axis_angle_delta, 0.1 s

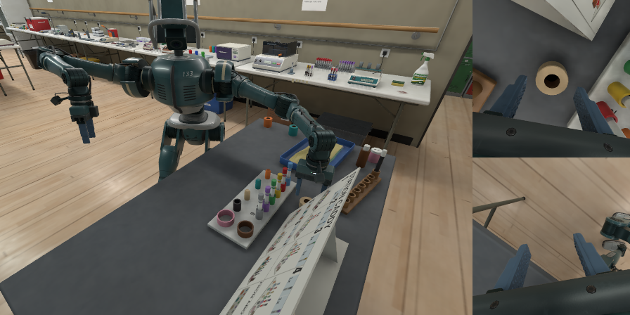R 427 -243 913, 18 0 -98, -92 -35 -17, 60. L 512 564 792, 1 0 -100, -31 -95 0, 66. Base. Camera 1140 371 1333, -83 -8 -55, -10 99 1

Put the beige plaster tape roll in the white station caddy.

right position: 0.0 0.0 0.0
left position: 0.0 0.0 -0.2
